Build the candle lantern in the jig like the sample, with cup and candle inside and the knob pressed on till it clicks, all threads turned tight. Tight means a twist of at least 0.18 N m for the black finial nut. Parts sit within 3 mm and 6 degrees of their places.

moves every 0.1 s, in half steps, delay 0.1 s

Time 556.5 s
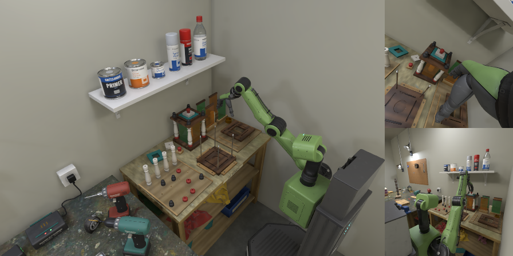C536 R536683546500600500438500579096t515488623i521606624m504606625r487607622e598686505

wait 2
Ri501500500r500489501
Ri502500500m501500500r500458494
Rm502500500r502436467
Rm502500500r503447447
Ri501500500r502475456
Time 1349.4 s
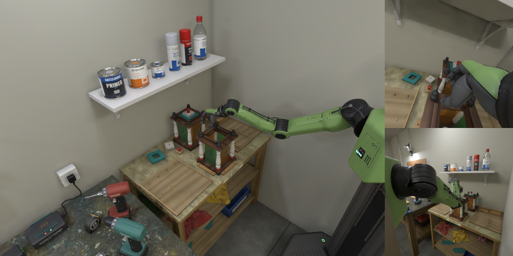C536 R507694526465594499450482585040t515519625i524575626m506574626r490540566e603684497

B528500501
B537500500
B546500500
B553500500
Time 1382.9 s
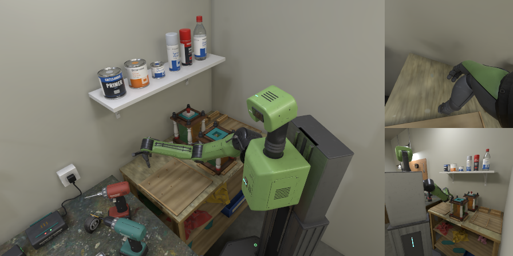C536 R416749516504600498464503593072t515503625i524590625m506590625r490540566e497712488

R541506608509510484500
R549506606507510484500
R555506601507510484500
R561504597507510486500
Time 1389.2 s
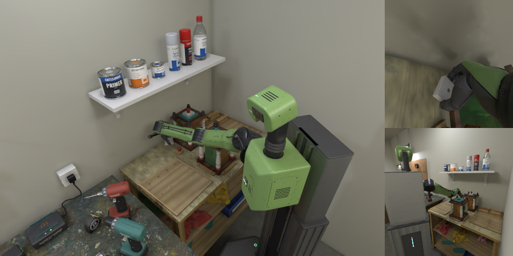C536 R444750565531595506481500598052t515512624i524578625m507579626r490537559e499698503

R449496436496478502500
R436492419496472504500
R431492403496468504500
R437490399496468506500
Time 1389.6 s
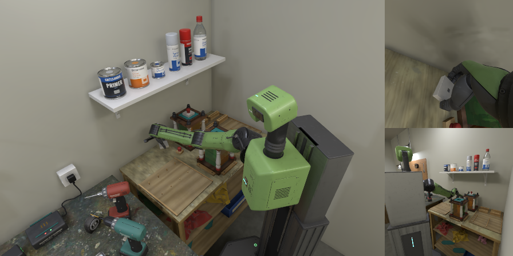C536 R434749553528595509467501594052t515512624i524578625m507579626r490537559e498701499

R443488395496466506500
R448484390496464506500
R456484386498464504500
R466484384498462504500
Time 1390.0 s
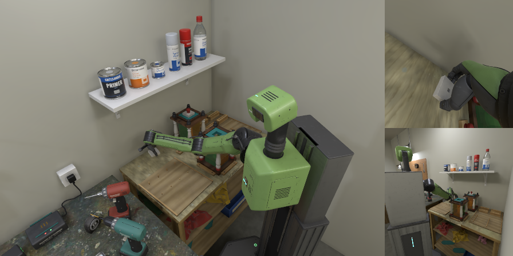C536 R421747532522597513445501583052t515512624i524578625m507579626r490537559e498708493

R478482381498462504500
R488482378500460504500
R502480380500460504500
R514480379502460506500
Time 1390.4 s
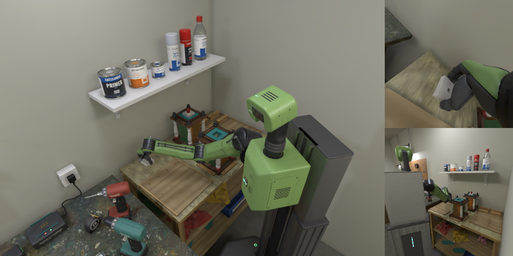C536 R416743507514597518423499564052t515512624i524578625m507579626r490537559e500715487

R524478383502460506500
R531478392500462504500
R530482414500472504500
R525488441500480504500
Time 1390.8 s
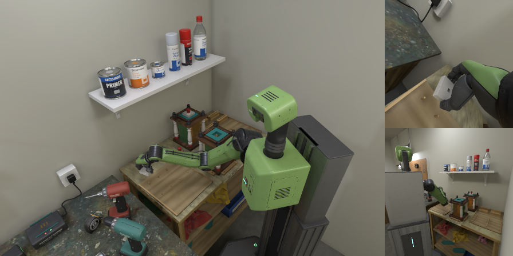C536 R421738483504597523408495540052t515512624i524578625m507579626r490537559e506723481

R514494469
R503498488500496500500
hold
hold
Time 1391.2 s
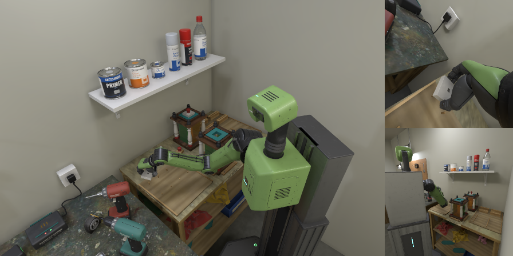C536 R424737475500597523405493530052t515512624i524578625m507579626r490537559e508726479

R500500500
hold
R500498500
R500490500e498490500
R500476500e498476500
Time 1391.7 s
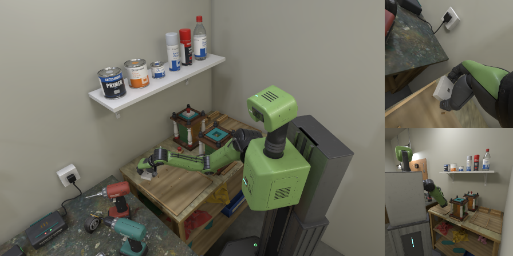C536 R424736475500597523405493531052t515512624i524578625m507579626r490537559e508726479

R500464500e500464500
R500456500e498458500
R500448500e494454500
R500448500e496454500
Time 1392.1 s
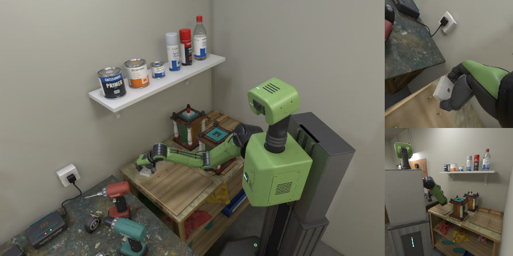C536 R424728475500597523405493531052t515512624i524578625m507579626r490537559e508720478

R500450500e498454500
R500454500e500456500
R500456500e500456500
R500456500e500456500
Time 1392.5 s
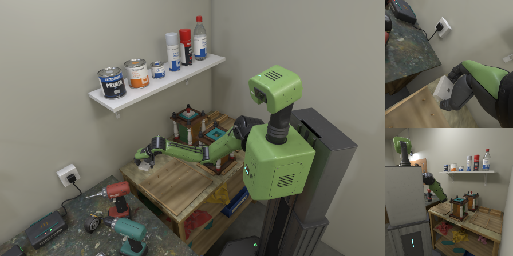C536 R424718475500597523405493531052t515512624i524578625m507579626r490537559e507710478

R502456500e500456500
R502456500e500456500
R500458500e500456500
R500454500e498456500
